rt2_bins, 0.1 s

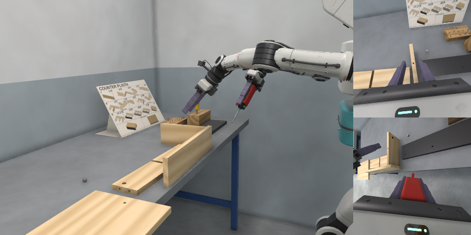R 549 -233 167, 33 52 -78, -14 -79 -59, 42. L 731 5 176, 65 1 -76, 1 -100 -1, 44. Base. Camera 206 1170 420, 44 -87 -21, -90 -44 -3

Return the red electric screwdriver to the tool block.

0 127 109 130 113 132 130 191 128 128 128 128 128 128 168 128 128 128
